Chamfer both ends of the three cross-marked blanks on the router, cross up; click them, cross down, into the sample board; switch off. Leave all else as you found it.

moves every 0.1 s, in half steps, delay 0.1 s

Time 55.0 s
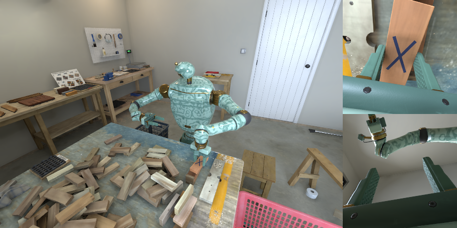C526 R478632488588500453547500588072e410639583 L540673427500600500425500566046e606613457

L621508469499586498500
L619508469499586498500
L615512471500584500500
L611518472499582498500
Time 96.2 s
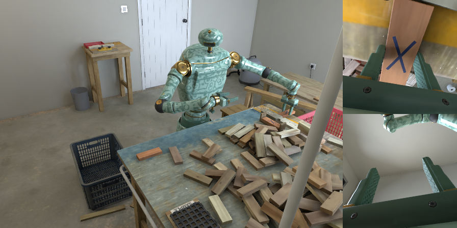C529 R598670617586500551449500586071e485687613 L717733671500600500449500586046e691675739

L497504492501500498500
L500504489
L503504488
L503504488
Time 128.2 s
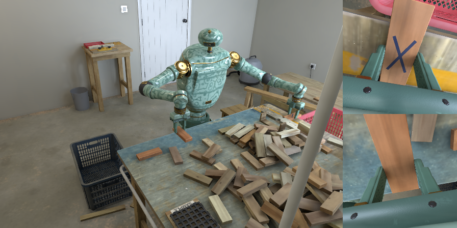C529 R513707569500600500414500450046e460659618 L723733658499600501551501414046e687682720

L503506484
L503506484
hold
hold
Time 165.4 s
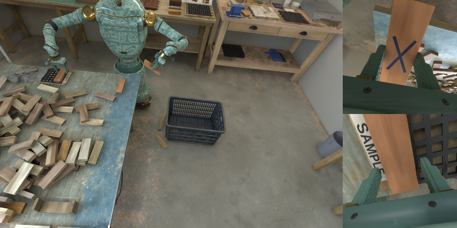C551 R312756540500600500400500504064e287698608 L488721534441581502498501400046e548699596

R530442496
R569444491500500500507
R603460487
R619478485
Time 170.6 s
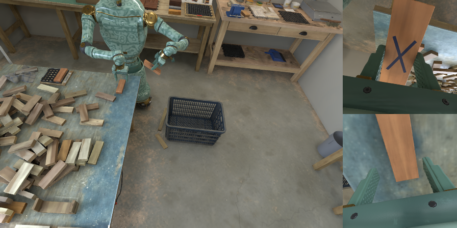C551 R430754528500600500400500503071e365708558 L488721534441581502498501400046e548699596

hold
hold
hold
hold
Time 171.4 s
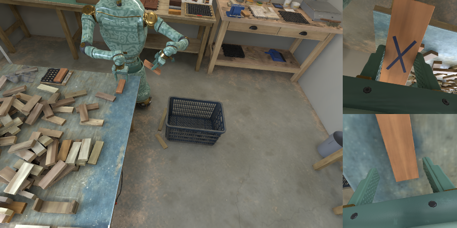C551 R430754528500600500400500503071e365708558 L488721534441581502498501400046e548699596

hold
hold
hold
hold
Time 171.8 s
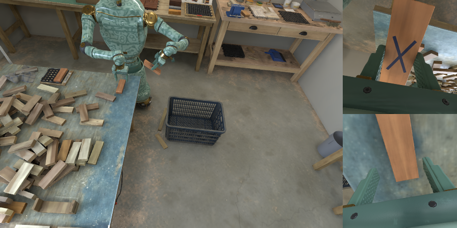C551 R430754528500600500400500503071e365708558 L488721534441581502498501400046e548699596

hold
hold
hold
R494516501500500502500
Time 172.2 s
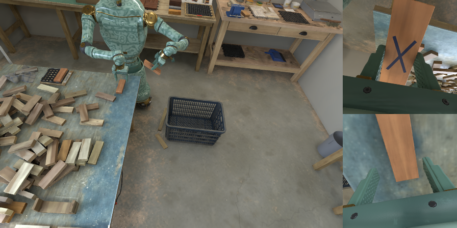C551 R430754528500600500400500503071e365708558 L488721534441581502498501400046e548699596

R488532502
R490536503
R496530502
R500520500
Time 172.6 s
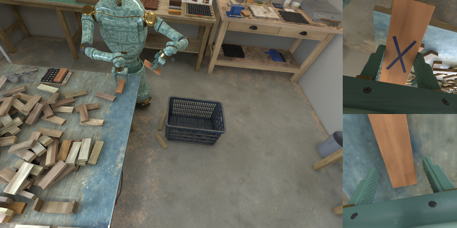C551 R429759528499600500400499503071e364711559 L488721533441581502498501400046e548699596

R500508500500500500460
R498500500500500500460
R500498502498500500460
R500498502498500500460
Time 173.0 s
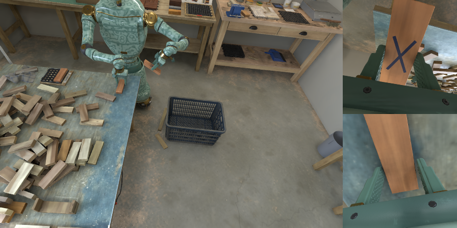C551 R429762528499600500400499503046e364712560 L488721534441581502498501400046e548699596

R500498502500500500490
R498500500500500500490
R500494500500500500490
R500474500
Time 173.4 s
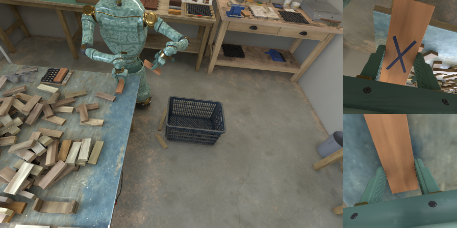C551 R429762528499600500400499503046e364712560 L488721534441581502498501400046e548699596

R496448501
R478424505
R454414506
R421432510e418464492
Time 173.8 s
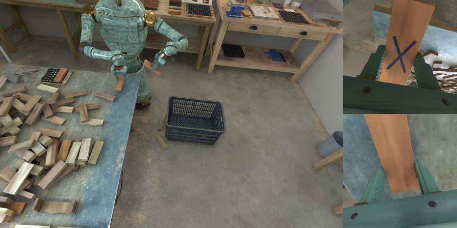C551 R427752529499600500400499503046e362707557 L488721534441581502498501400046e548699596

R389456514e394480508
R371474515502500500500e380488521
R365482515e377490532
R361486518e381492544
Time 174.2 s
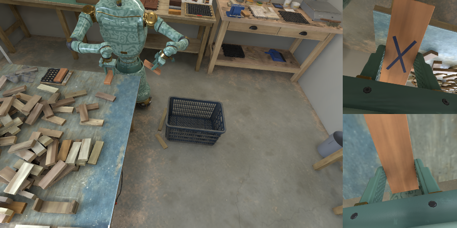C551 R406742530500600499400500503046e340701558 L488721533441581502498501400046e548699596

R359490518e386490555
R357490518e392492566
R357494518e401494575
R357496516e409494580
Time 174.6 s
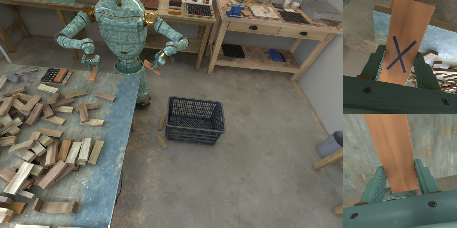C551 R377739533500600499400500503046e316700569 L488720534441581502498501400046e548699596

R359496516e420492583
R359496518e428488586
R357496518e437482587
R357496518e446480585
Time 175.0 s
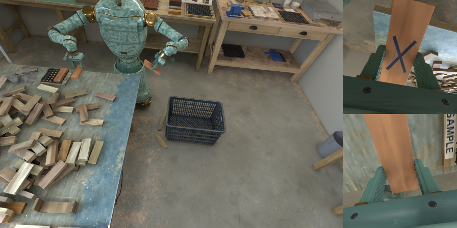C551 R347739535500600500400500503046e298699586 L488721533441581502498501400046e548699596

R359496518
R359494516
R361494516
R369498517
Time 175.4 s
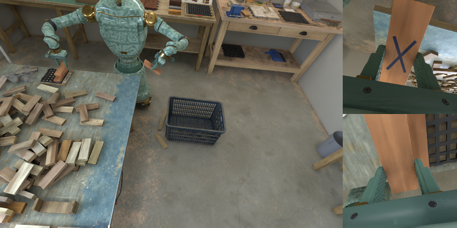C551 R317738538500600500400500503046e287694603 L488721534441581502498501400046e548699596

R383500515
R405506512
R427514509
R458536505
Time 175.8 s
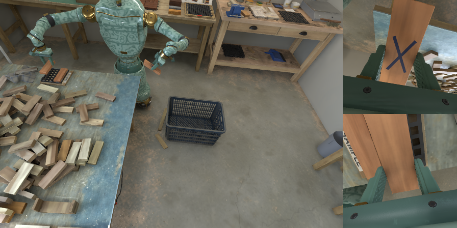C551 R292738540500600500400500503046e284689612 L488721534441581502498501400046e548699596

R486556502
R500560500
R502548500
R502526502
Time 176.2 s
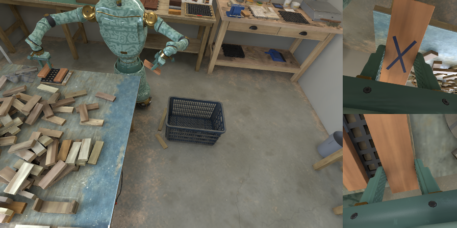C551 R287749540500600500400500503046e284691613 L488721534441581502498501400046e548699596

hold
hold
hold
hold
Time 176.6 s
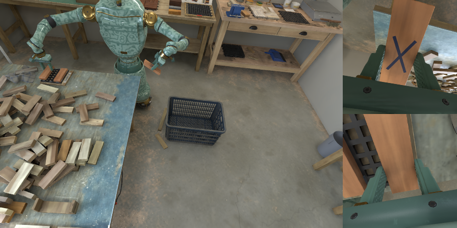C551 R287752541500600500400500503046e284692613 L488721534441581502498501400046e548699596

hold
hold
hold
hold
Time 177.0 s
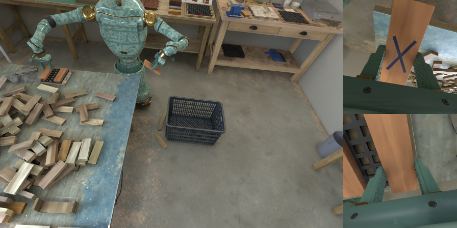C551 R287752541500600500400500503046e284692613 L488721534441581502498501400046e548699596

hold
hold
hold
R500500500
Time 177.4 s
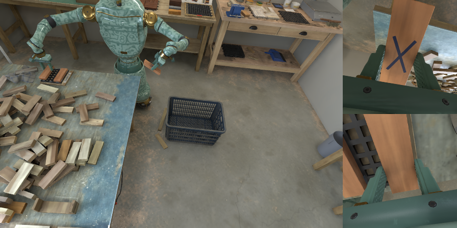C551 R287752541500600500400500503046e284692613 L488721534441581502498501400046e548699596

R501504504
R501508506
R501508504
R502510502
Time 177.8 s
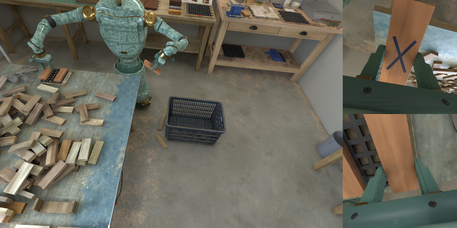C551 R287753541500600500400500503046e284692613 L488721534441581502498501400046e548699596

R502510502
R500508502
R500504500
hold
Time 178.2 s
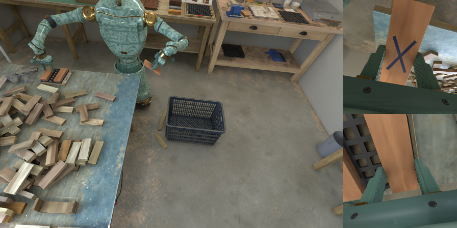C551 R287755541500600500400500503046e284693613 L488721534441581502498501400046e548699596

hold
hold
R500500500500500500518
hold
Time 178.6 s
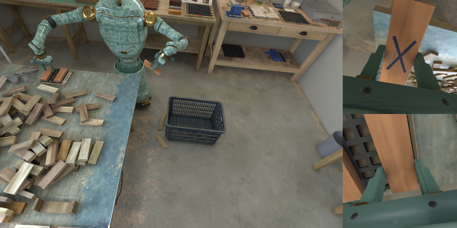C551 R287756541500600500400500503046e284693613 L488721534441581502498501400046e548699596

hold
hold
R500492502
R500472502
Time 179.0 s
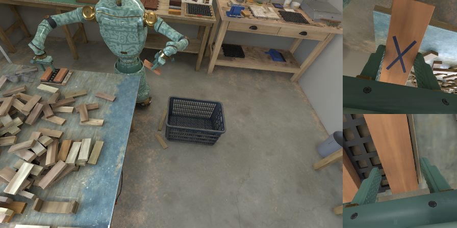C551 R287756541500600500400500503064e284693613 L488721534441581502498501400046e548699596

R506446501499502496500
R530424500502510488500
R560416498503522477507
R594424496508534465500
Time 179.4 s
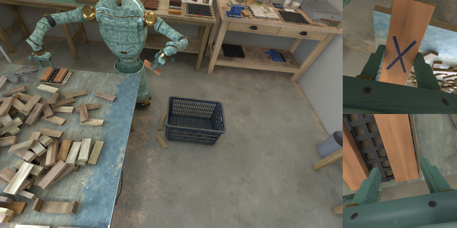C551 R290746541503600500400503506064e284690613 L488720534441581502498501400046e548699596

R618438495512542454500 L494498501500500502500
R636446493515548448500 L470496504500500512500
R644450494519550445500 L438492506501500524500
R646450493523550443500 L406488508501500538500
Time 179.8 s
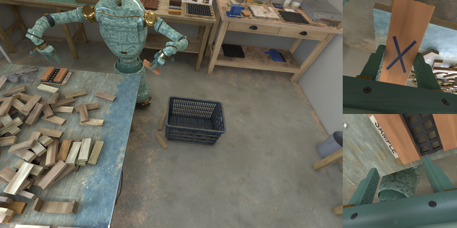C551 R313732540533594503411530535071e284689610 L486720534438579502498501400046e548700595

R646452491525548442500 L386484509502500546500e468562490
R648452491529546440500 L376482510500500550500e457578491
R648452491535544439500 L374482510501500552500e447584493
R644452494541538440500 L376480512501500554500e435588496
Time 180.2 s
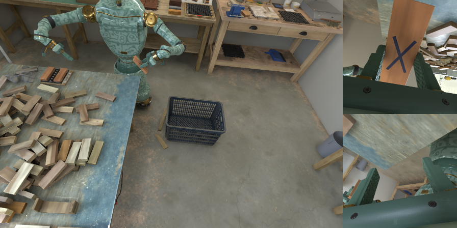C551 R344721539568574501446548569071e285691608 L463718535418557503498501400046e541712593

R644452494545532440500 L378480512501498554500e423592500
R644452492547528440500 L382480509501498552500e412590503
R640450492549522439500 L390482508502498548500e406582506
R632450495549516441500e545572460 L412484507501498538500e416562509
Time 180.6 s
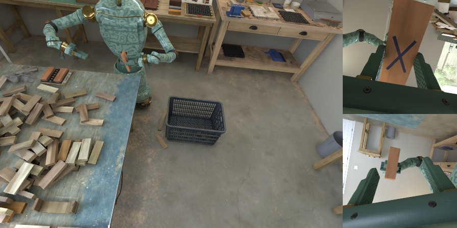C551 R374711538592540500485535592071e289699601 L437714536402522502498500400046e525730592

R620456495546512448500e560590464 L440488506502498528500
R590466497535506459500e559582474 L470494504500500514500
R560478498525504473500e542554484
R530488498512502486500 L498498502
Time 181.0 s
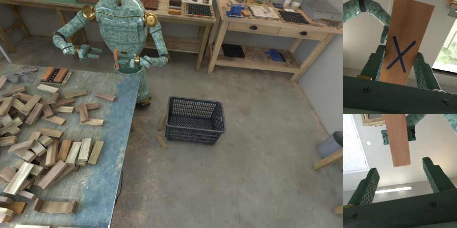C551 R398702538600506500500505600071e301715594 L423711537400501502498500400046e512740593

hold
hold
hold
hold
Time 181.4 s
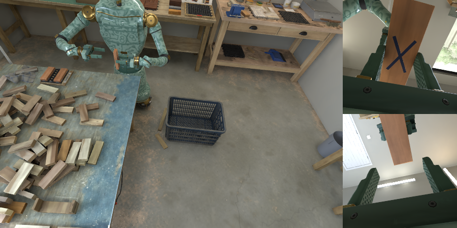C551 R402701537600500499501500600071e303718593 L423711537400501502498500400046e512740593

hold
hold
R518504502
R536508501500502498500
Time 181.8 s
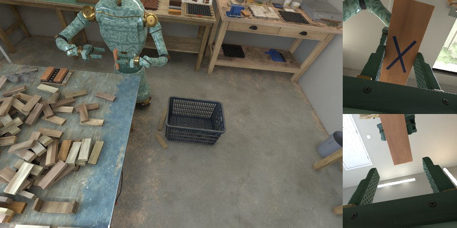C551 R402701537600500499501500600071e303718593 L423711537400501502498500400046e512740593

R555512501498502498500
R563512502
R559508501
R548504500
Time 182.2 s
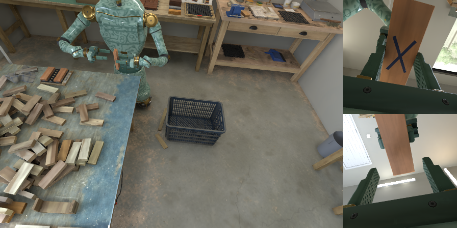C551 R412703538600499499501501600071e309721589 L423711537400501502498500400046e512740593

R538502499
R530498500
R518498502
R508498501
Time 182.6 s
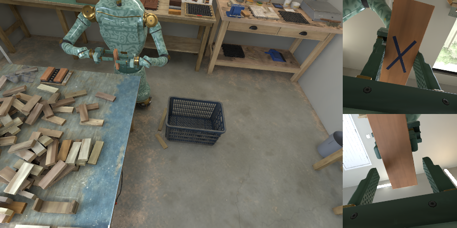C551 R421704538600499499501501600071e314723585 L423711537400501502498500400046e512740593

R502498502500500498500
hold
hold
R500500502500500500460
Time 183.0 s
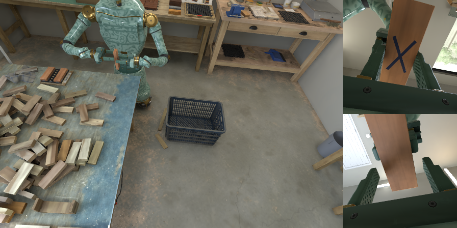C551 R422704538600498498502501600071e315723584 L423711537400501502498500400046e512740593

R500500502500500500460
R500500500500500500460
R500498502500500500490
R500498502500500500490
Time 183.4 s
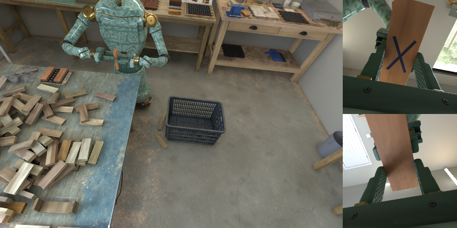C551 R422704538600498498502501600046e315723585 L423711537400501502498500400046e512740593

R500498502500500500490
hold
hold
hold
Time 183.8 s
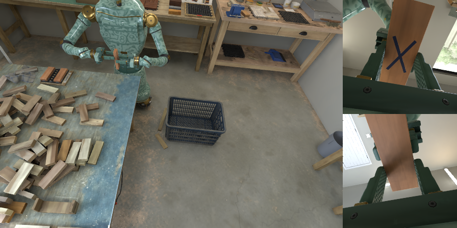C551 R422704538600498498502501600046e315723585 L423711537400501502498500400046e512740593

hold
hold
L500500500500500500531
hold
